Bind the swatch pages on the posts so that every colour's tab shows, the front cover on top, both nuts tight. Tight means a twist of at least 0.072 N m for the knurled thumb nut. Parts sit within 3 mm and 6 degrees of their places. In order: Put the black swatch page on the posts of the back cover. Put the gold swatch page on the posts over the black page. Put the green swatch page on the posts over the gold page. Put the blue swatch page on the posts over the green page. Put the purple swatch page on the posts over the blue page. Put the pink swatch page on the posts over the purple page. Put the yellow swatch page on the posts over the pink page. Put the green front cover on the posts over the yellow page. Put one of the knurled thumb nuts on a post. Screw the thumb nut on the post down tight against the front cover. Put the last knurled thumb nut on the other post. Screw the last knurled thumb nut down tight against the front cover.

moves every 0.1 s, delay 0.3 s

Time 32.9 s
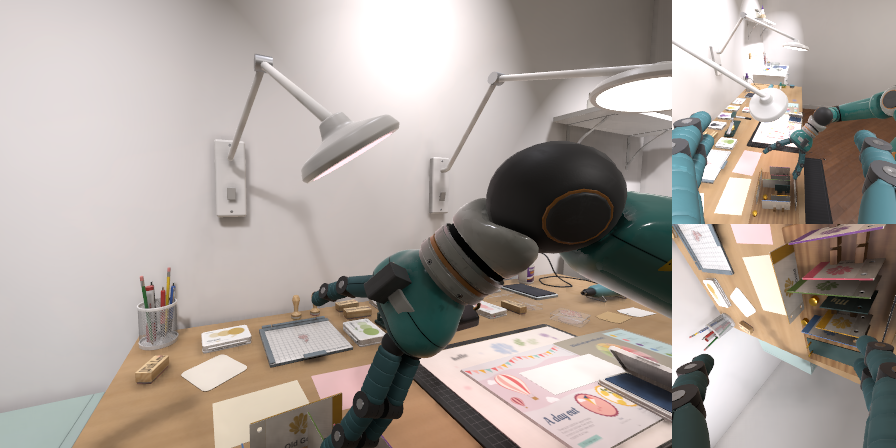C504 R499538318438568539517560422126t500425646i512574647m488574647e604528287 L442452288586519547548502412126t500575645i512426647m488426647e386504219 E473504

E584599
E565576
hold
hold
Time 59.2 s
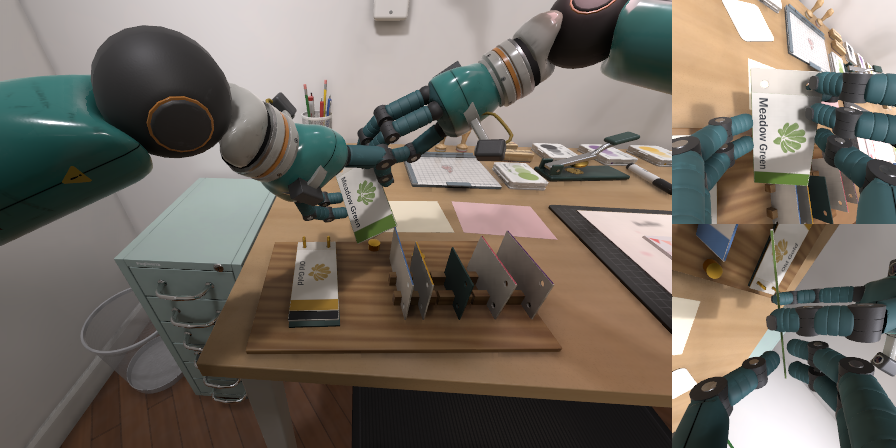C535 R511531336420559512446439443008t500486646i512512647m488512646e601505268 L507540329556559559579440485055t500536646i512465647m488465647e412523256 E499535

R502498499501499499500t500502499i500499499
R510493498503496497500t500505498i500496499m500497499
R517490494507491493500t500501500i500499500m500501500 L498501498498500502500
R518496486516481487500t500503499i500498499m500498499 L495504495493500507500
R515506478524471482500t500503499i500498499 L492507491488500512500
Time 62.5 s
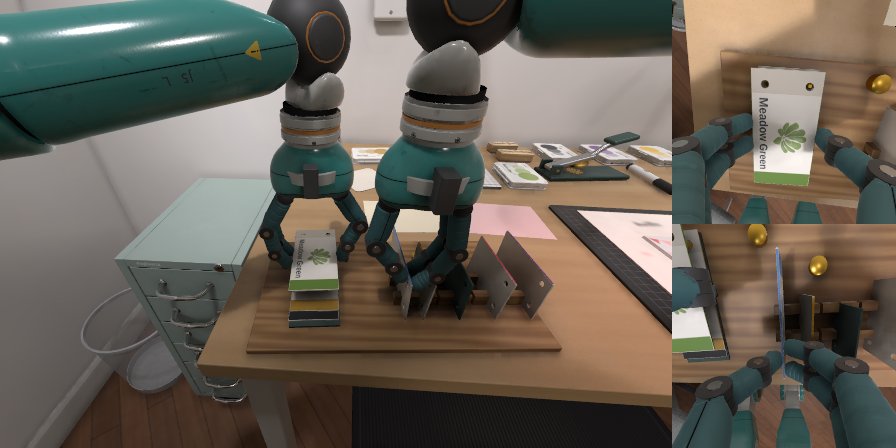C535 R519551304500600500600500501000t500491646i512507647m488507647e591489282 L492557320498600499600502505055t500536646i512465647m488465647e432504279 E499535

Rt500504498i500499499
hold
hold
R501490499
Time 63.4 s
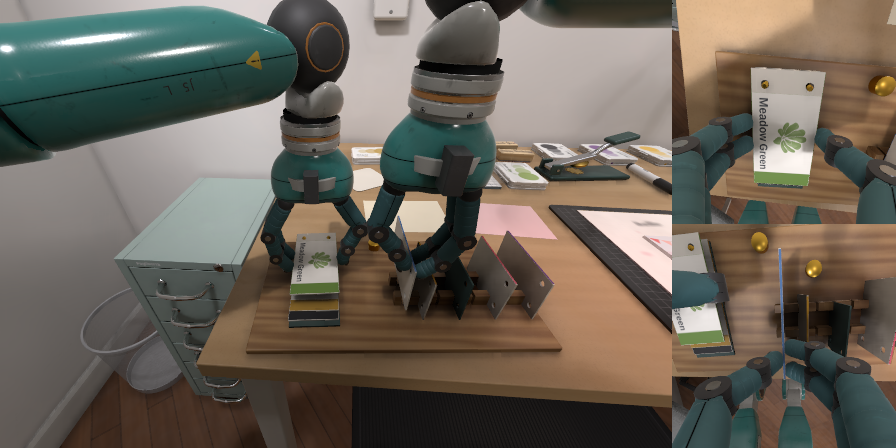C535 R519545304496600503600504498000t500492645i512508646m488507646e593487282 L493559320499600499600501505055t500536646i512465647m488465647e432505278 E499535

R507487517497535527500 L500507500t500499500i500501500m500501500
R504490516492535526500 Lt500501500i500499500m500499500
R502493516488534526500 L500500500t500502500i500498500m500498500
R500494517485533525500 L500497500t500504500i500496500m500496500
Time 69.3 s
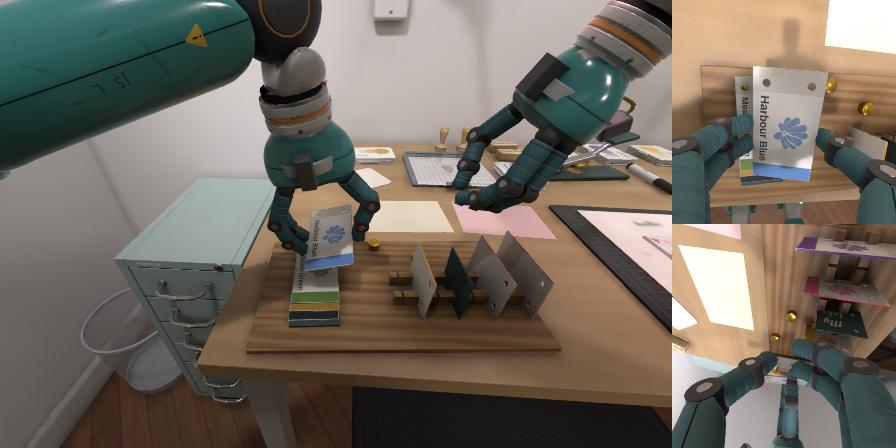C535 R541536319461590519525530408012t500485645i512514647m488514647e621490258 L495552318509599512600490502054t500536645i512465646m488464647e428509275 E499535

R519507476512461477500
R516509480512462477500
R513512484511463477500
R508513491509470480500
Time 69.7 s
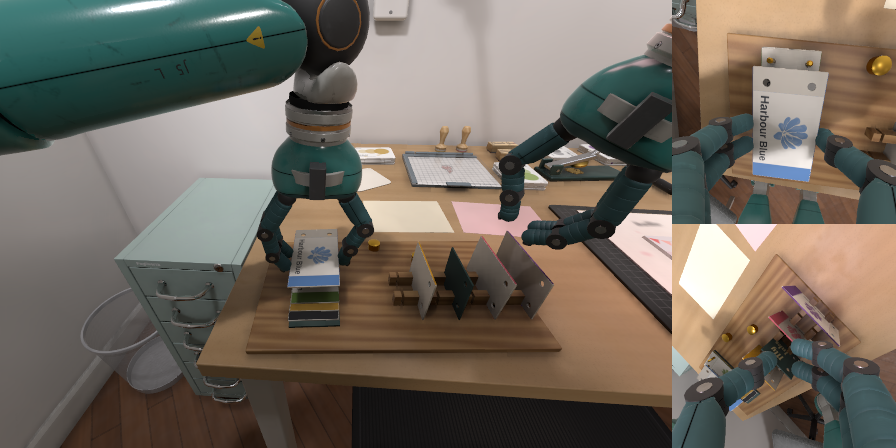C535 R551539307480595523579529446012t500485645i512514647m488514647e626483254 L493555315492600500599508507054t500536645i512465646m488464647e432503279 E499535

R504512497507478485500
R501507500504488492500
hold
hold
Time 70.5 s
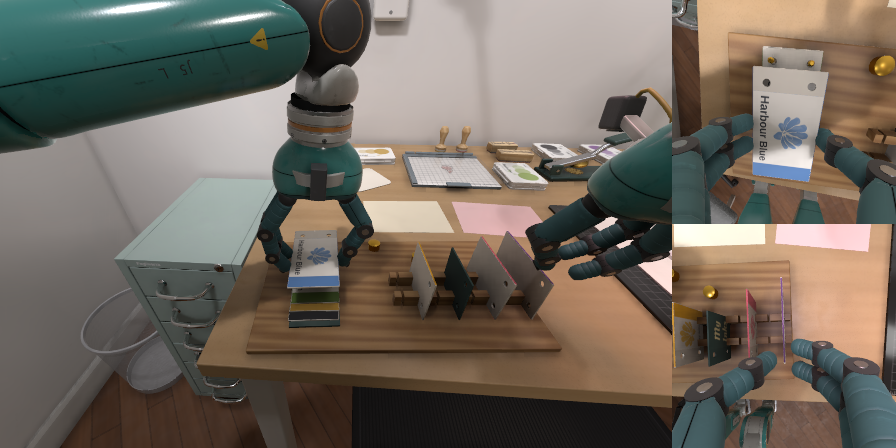C535 R556545302499594534600500501012t500485645i512514647m488514647e626483254 L493555315493600500600507506054t500536645i512465646m488464647e432503279 E499535

R500513503t500504500i500495500m500496500 L499506507500499500500
R500512503i500494500m500495500 L500504503
R500512503t500505500 L500503501
R499508501t500505500i500494500m500495500 L500504500
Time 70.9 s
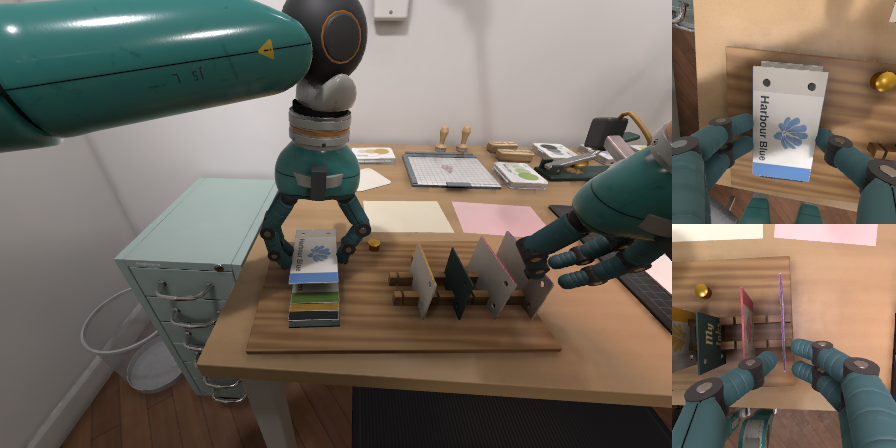C535 R556550303499594534600500501012t500485645i512514647m488514647e625485254 L493557319493600500600507507054t500536645i512465646m488464647e433503280 E499535

Rt500505500i500494500m500495500 L500505500
Rt500505500m500495500
Rt500501499i500498498m500499499 L500501500
Rt500504497i500496497m500498498
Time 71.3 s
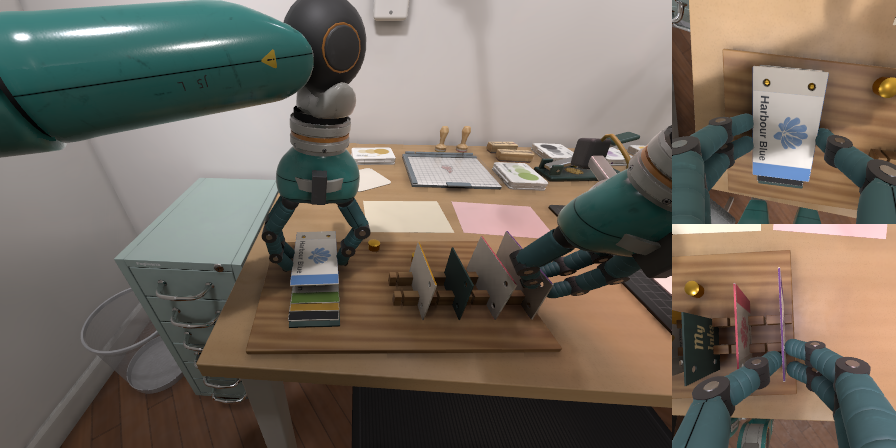C535 R556554304499594534600500501001t500491645i512508647m488509647e625488254 L493559319493600500599507507054t500536645i512465646m488464647e434503280 E499535

hold
R500498500t500505498i500495499m500497499 L500500500
R500487501500501501500 L500501500
R501476502498505503500
R501471505494517511500 L500503500
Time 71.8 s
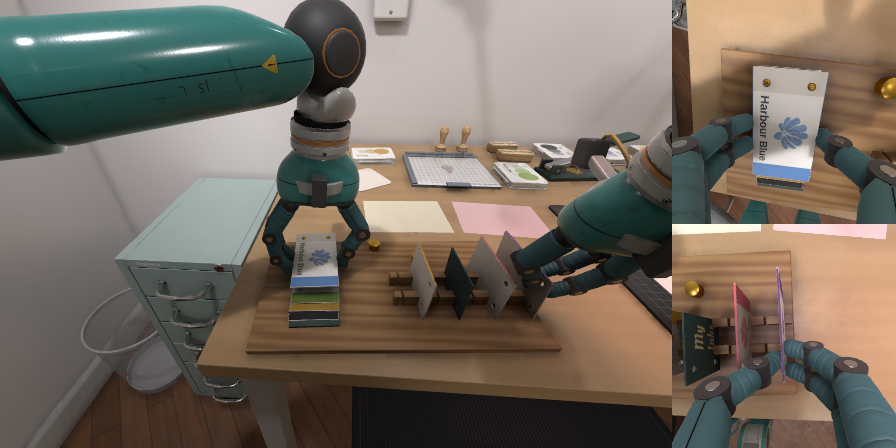C535 R556554304499594534600500501000t500491645i512507646m488508646e625488254 L493559320493600500599507507054t500536645i512465646m488464647e434504279 E499535

R501470510490530519500 L500504500
R500473516487537523500 L500506500
R499476521487539523500 L500507500t500496500i500503500m500503500
R496482524487539523500 L500505500t500499500i500501500m500501500
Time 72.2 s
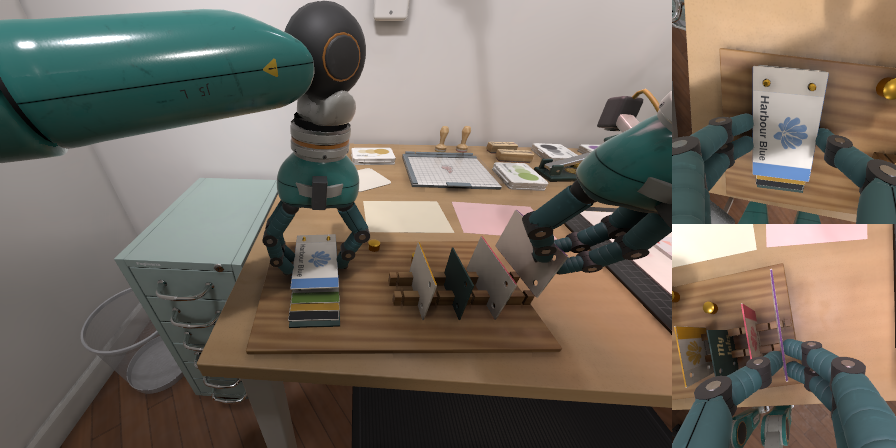C535 R556544305494595529598511483000t500491645i512506647m488508647e626483254 L493560320493600500599507507054t500536645i512465646m488464647e434504279 E499535

R492487526487539522500 Lt500501500i500499500m500499500
R489492527485540522500e493509507 L500501500500500501500t500503500i500498500m500498500
R486494527484540522500 L500499500t500504500i500497500m500497500
R484497526483539522500 L500489500502502499500t500505500i500496500m500496500
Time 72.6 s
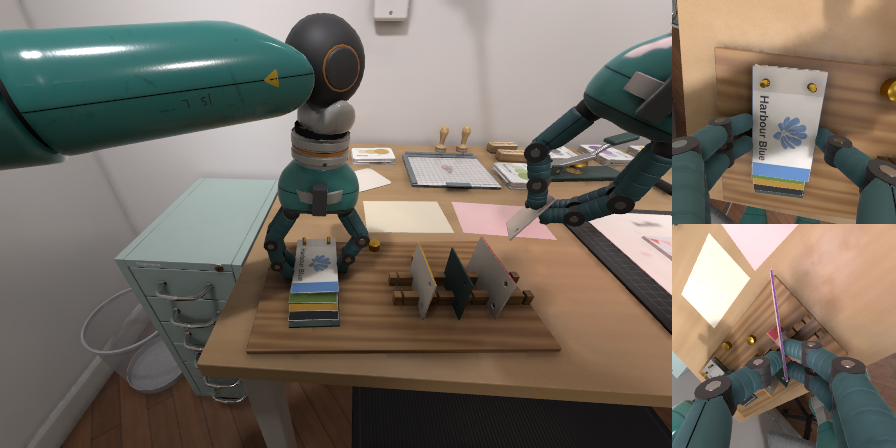C535 R555534314474595519564532430000t500491645i512506647m488508647e627482254 L493562320493600500599507507055t500536645i512464647m488464647e434504279 E499535

R481501524483538521500 L502478501505504495500t500505500i500497500m500497500
R478504522482538521500 L508474508511510486500t500503500
R475507521480537522500 L515477514517517477500
R473509520479536523500 L520481519522521473500
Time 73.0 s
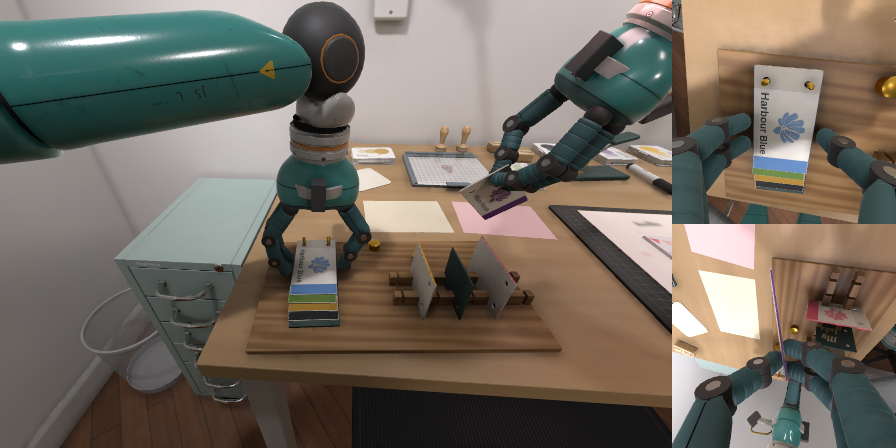C535 R548532325454587517503521402000t500491645i512506647m488508647e623487257 L493559320494600503600506505062t500540645i512461647m488461647e433504279 E499535

R471510519478535523500 L523484521524522472500e469517480
R471511517478534523500 L523485521525521473500e475520478
R473511516478532523500 L521486520525519474500
R478509512482526520500 L517488517522516478500
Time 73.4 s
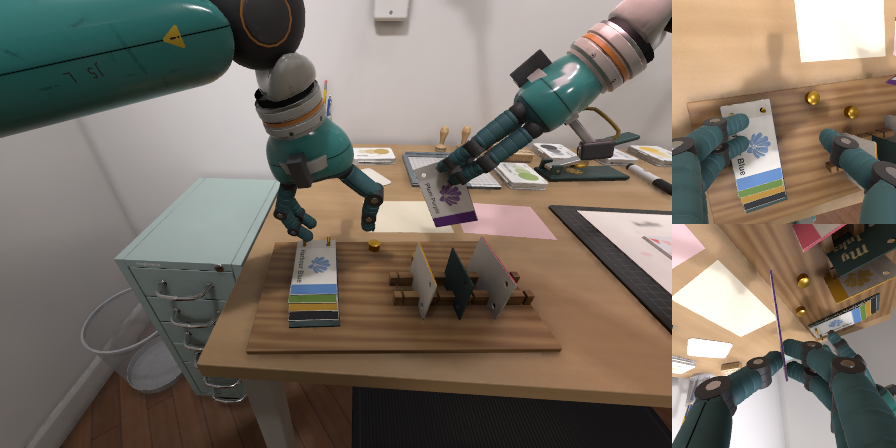C535 R534535336435573523445477420000t500491645i512506647m488508647e614499260 L502548328536589528592472472065t500542645i512460646m488460647e417507274 E499535

R485506508487519515500 L513490513517511483500
R492503504493510508500 L507494508510506490500
R498501502498504502500
hold
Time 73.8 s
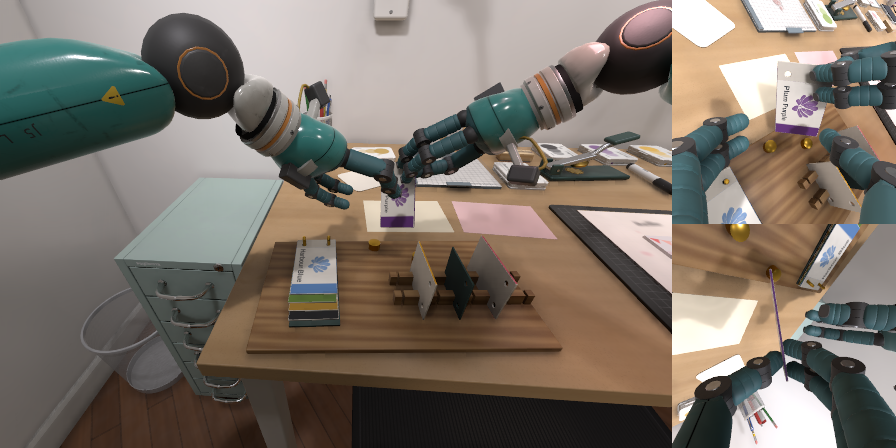C535 R525538341427561531433443453000t500491645i512506647m488508647e609507260 L510542335566564539572460443065t500542645i512460646m488460647e412512268 E499535

hold
hold
hold
L508506504503498499500
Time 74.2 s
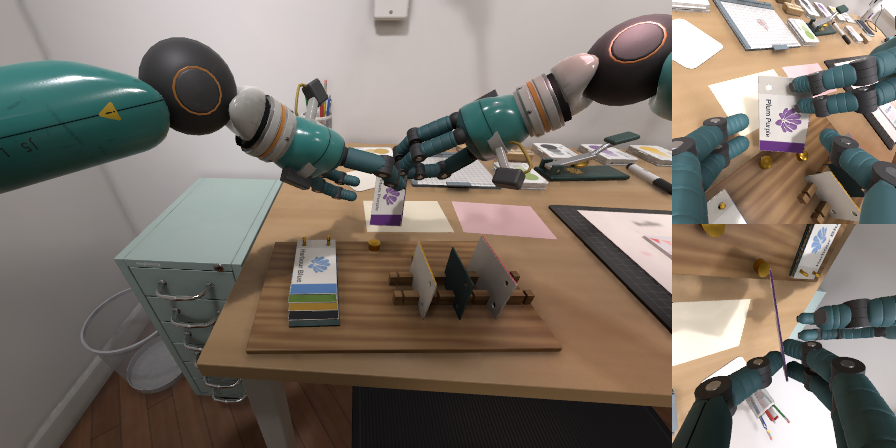C535 R524539342426559533432439459000t500491645i512506647m488508647e607509259 L511541336571558540567460438065t500542645i512460646m488460647e411513266 E499535

L515511509505497498500
L515511508504498499500
L510507507
L506505505
L504503502t500496500i500504500m500504500
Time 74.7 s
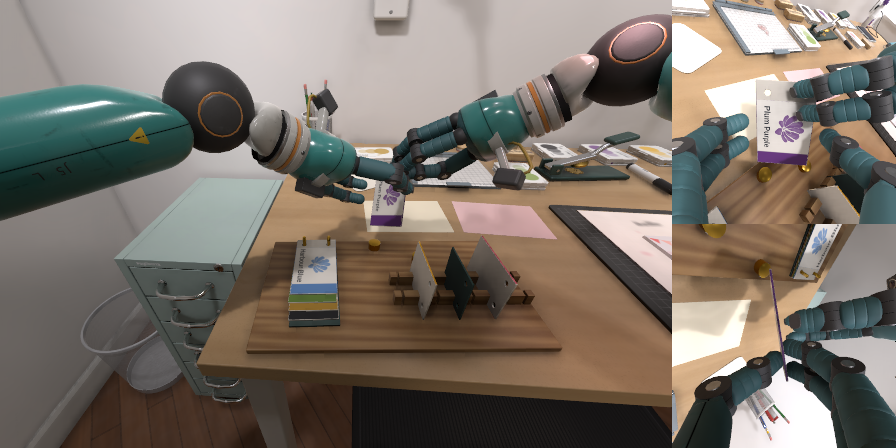C535 R524539342426559533432439459000t500491645i512506647m488508647e608509259 L515544338571555544568461438065t500542645i512460646m488460647e414516266 E499535

L502501501t500495500i500505500m500505500
L501501501t500495500i500505500m500505500
Lt500495500i500505500m500505500
Lt500499500i500505500m500505500
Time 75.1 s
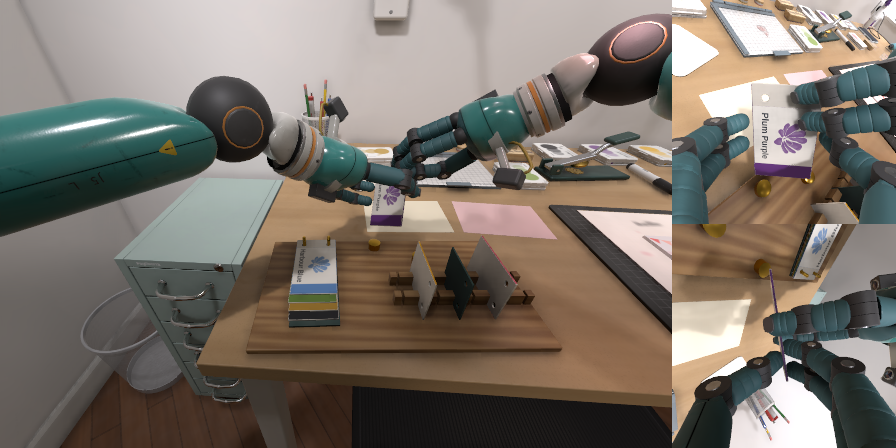C535 R524539342426559533432439459000t500491645i512506647m488508647e608509259 L518546340571554545569462438062t500540645i512462647m488461647e418517266 E499535

Li500500501m500505500
Lt500497500i500502500m500502500
Lt500496500
Lt500498500i500501500m500500499
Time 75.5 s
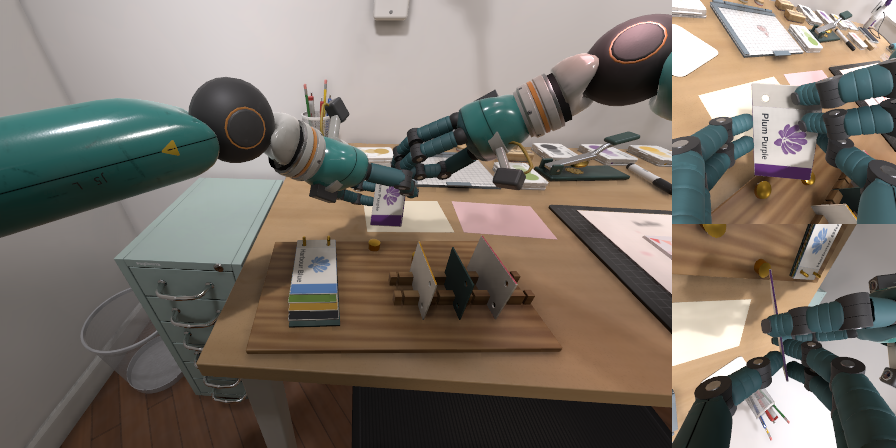C535 R524539342426559533432439459000t500491645i512506647m488508647e608509259 L518546340571554545569462438055t500538645i512465647m488465647e418516267 E499535

Lt500501500i500499500m500499500
Lt500503500i500498500m500498500
Lt500504500i500496500m500497500
Lt500505500i500495500m500495500
Li500494500m500494500
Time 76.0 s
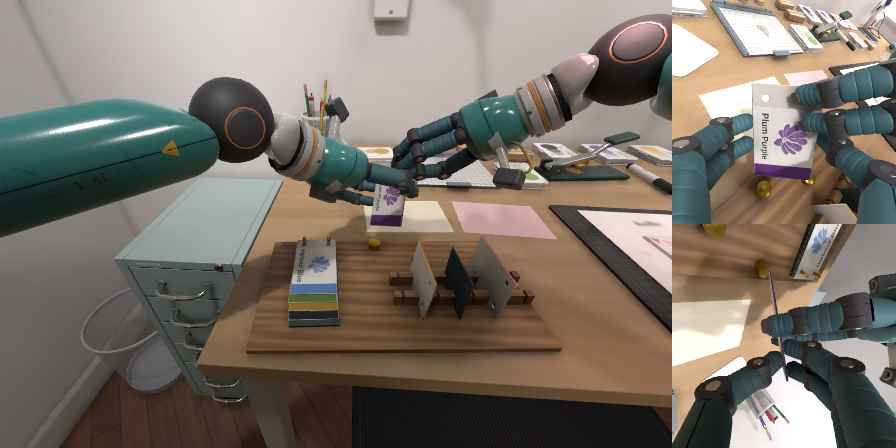C535 R524539342426559533432439459000t500491645i512506647m488508647e608509259 L518546340571554545569462438057t500538646i512464647m488464647e418517267 E499535

hold
hold
hold
hold
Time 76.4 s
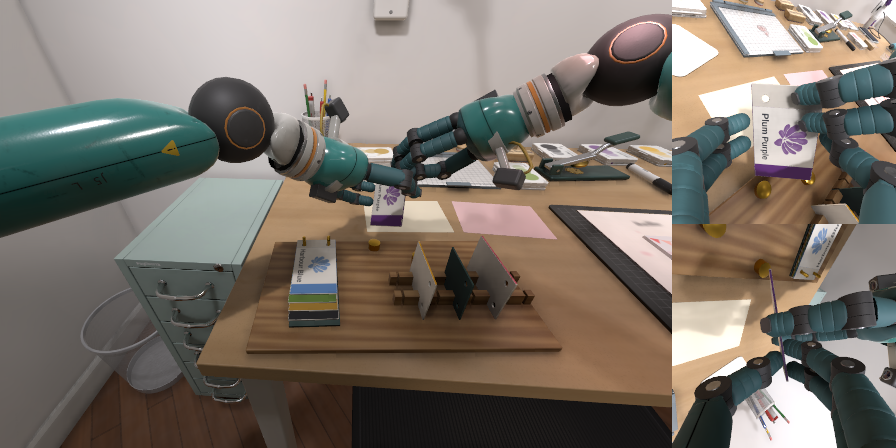C535 R524539342426559533432439459000t500491645i512506647m488508647e608509259 L518546340571554545569462438065t500542646i512460647m488460647e418517267 E499535

hold
L499499499501500498500
L499498499501500497500
hold
Lt500496500i500504500m500504500
Ri500495498m500496499 L500501500t500495500i500505500m500505500
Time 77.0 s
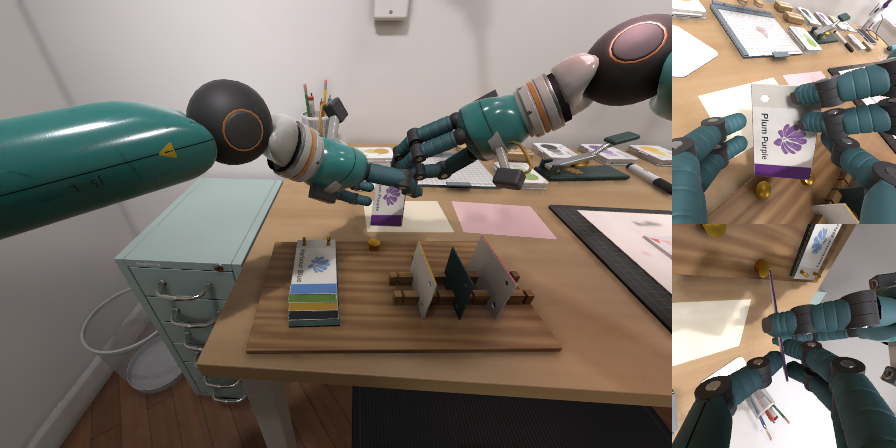C535 R524539342426559533432439459000t500491645i512506647m488508647e607509259 L518546340572552546568461438068t500543646i512458647m488458647e418517266 E499535

Lt500495500
L501501500t500495500i500505500m500505500
Lt500495500i500505500m500505500
Lt500495500i500505500m500505500
Lt500499500i500501500m500501500
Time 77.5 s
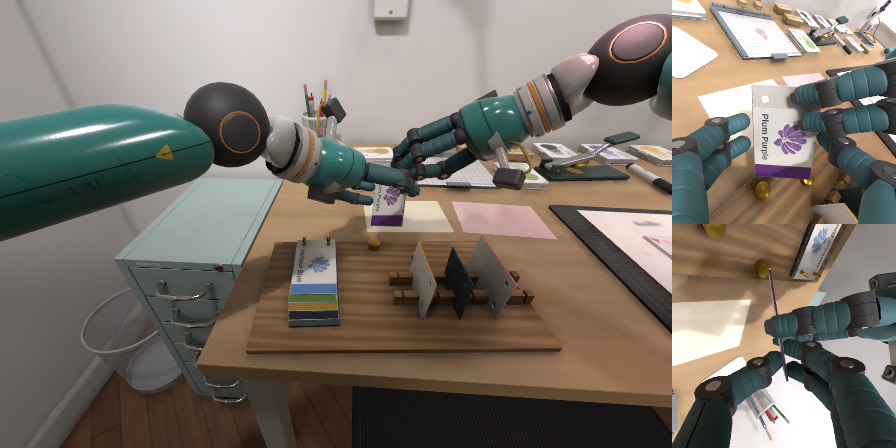C535 R524539342426559533432439459000t500491645i512506647m488508647e607509259 L518546340572552546568461438060t500539646i512462647m488462647e418517266 E499535

Rt500503499i500497498m500497499 Lt500496499i500503499m500502499
Rt500501500i500499500m500499500 Lt500495499i500504499m500503499
Rt500499500i500501500m500501500 Lm500504499
Rt500498500i500502500m500502500
Rt500497500i500503500m500504500
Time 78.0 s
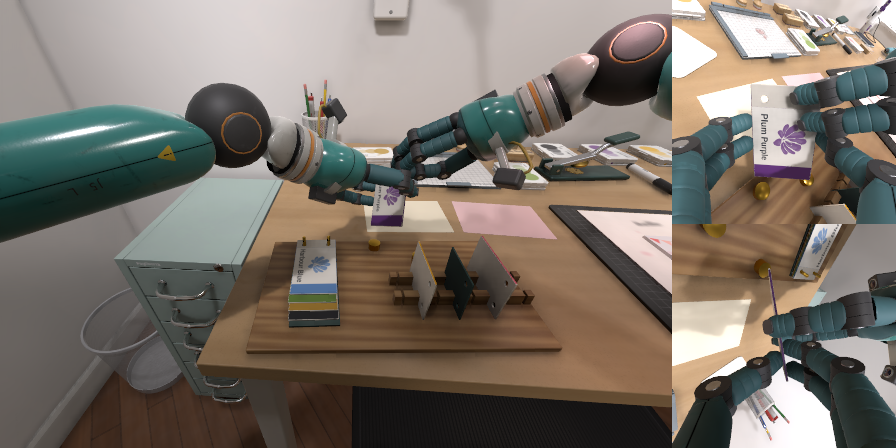C535 R524539342426559533432439459000t500491645i512506647m488508647e608509259 L518546340572552546568461438056t500537646i512464647m488464647e418517266 E499535

Rt500496500i500505500m500505500
Rt500496500i500507500m500505500
hold
hold
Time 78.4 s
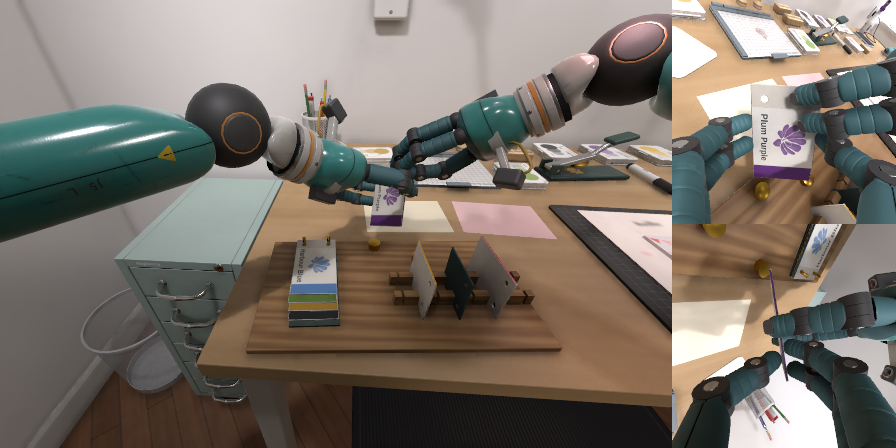C535 R524539342426559533432439459004t500489646i512508647m488510647e608509259 L518546340572552546568461438055t500536646i512465647m488465646e418517266 E499535

hold
R501499499
R509492495i500500499
R518486491501498499500 L499500499499499501500
R520485490507488491500 L493501493494497505500
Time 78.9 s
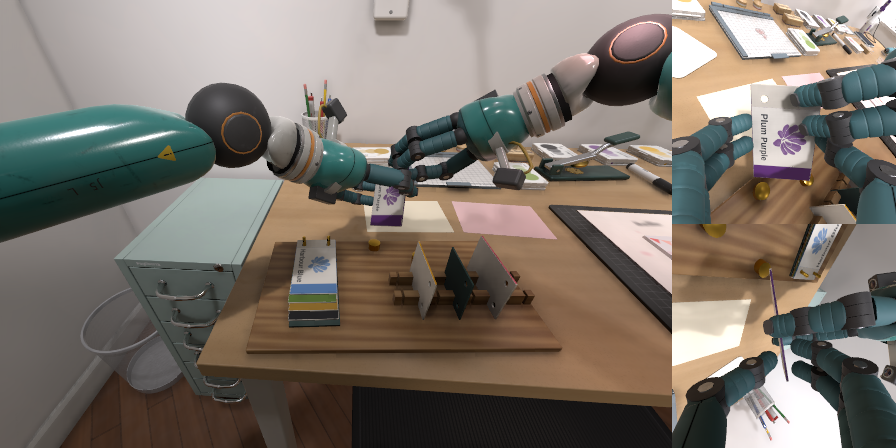C535 R524539342426559533432439459012t500485646i512514647m488514647e608509259 L518546340572552546568461438055t500536646i512465647m488465646e418517266 E499535

R517489489515477483500t500499500 L487503488488494510500
R513493486520469478500 L483504486484491513500
R511499482522466476500 L483504486483490514500
R510501479523465476500 L483502485483491515500
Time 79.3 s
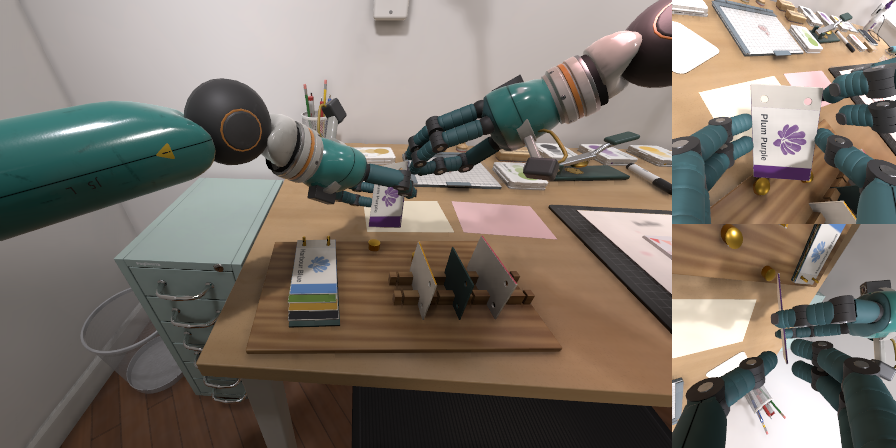C535 R530534339427562530432444452012t500485646i512514646m488514647e612505258 L517546339570556545570461440055t500536646i512465647m488465646e418517266 E499535

R509503476523464477500 L483502484483491515500
R509504475522463478500 L482502483484490515500
R508505474521462478500 L482502483484489515500
R508505473520462478500 L482502483485489515500
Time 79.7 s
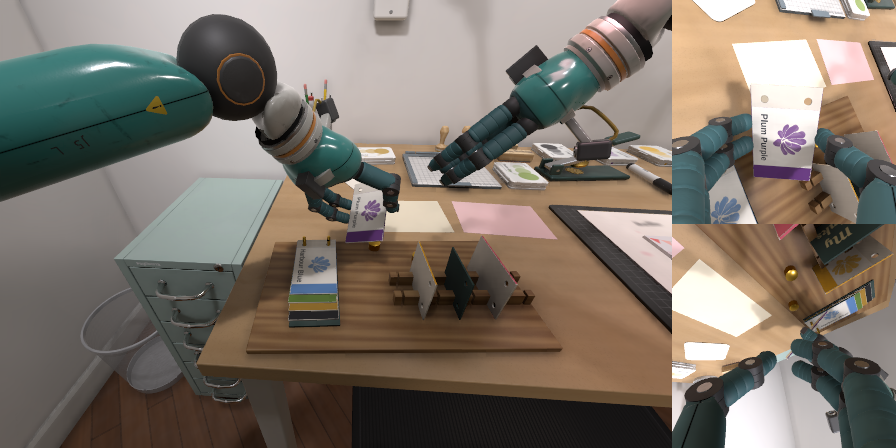C535 R535533331439577521455488411013t500484646i512514646m488514647e617496260 L509548332550578537585464461055t500536646i512465647m488465646e418513269 E499535

R508506472519461478500 L482504483485489515500
R508506473517460478500 L484505485486490515500
R507506474515460477500 L486506488487491514500
R507507475514459477500 L490508492487491513500
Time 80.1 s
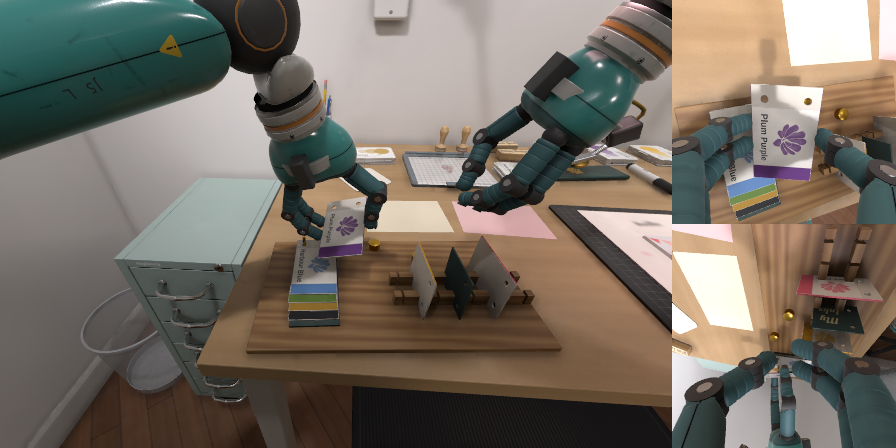C535 R540536319457588518512526404013t500484646i512514646m488514647e621490259 L500550325526594523596477483055t500536646i512465647m488465646e421508274 E499535

R507508478513460477500 L493510496488492512500
R506510482513460476500 L497507499493495508500
R504511486512462476500
R502511491510469480500
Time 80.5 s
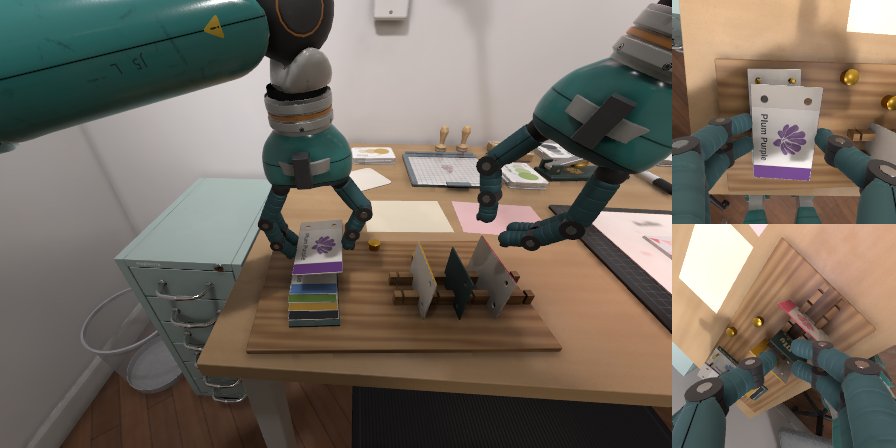C535 R544539307480595522578529444013t500484646i512514646m488514647e622484259 L493553319502600503600498502055t500536646i512465647m488465646e430504279 E499535

R500510496507477485500 L499500500
R500506499504488492500
hold
hold
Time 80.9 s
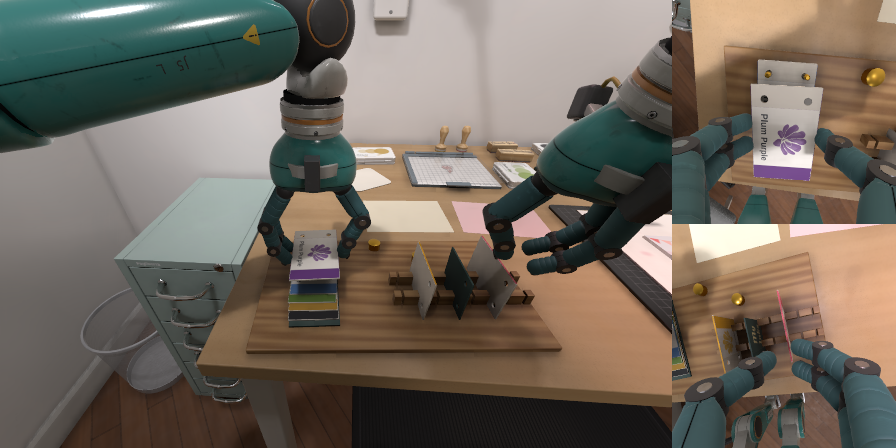C535 R546544302497595532600505494013t500484646i512514646m488514647e619484263 L493554318497600499600503505055t500536646i512465647m488465646e431504279 E499535

R501507501500499500500 L500503506500501500500
R503513503 L500506512500501501500
R502515503 L500507511
R501513503t500505500i500496500m500495499 L500506507
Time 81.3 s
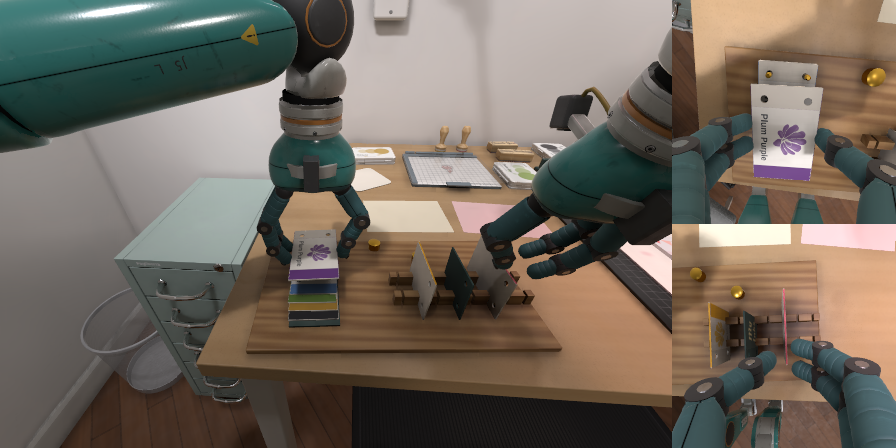C535 R546545302499594534600500501013t500484646i512514646m488514647e619485263 L493554318497600499600503505055t500536646i512465647m488465646e431504279 E499535

R500513502m500494499 L500505504
R500512502500499500500t500505500i500496500 L500503501e503503498
R500508502t500505500i500495500m500495500 L500503500e502504497
Rt500505500i500495500m500496500 L500505500
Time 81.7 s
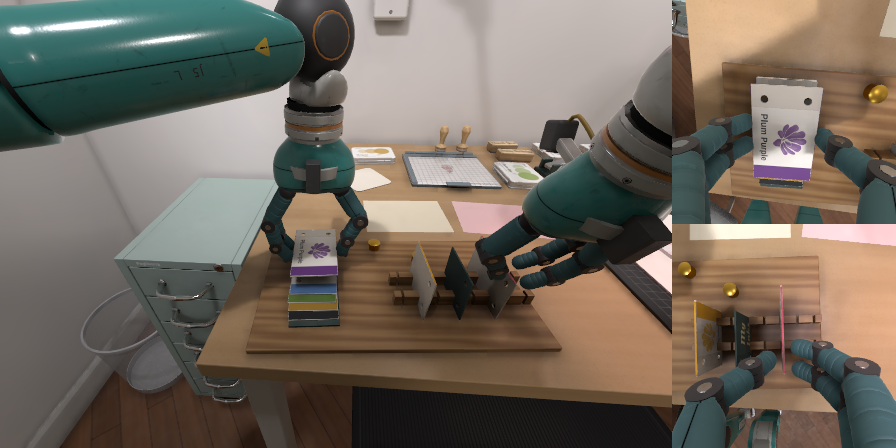C535 R547551303499594534600500502009t500486646i512513646m488513647e619488262 L492557323496600499600504504055t500536646i512465647m488465646e434503280 E499535

Rt500500499i500495500m500496500
Rt500502499i500499500m500499500
Rt500505498i500498499m500498499
Rt500507498
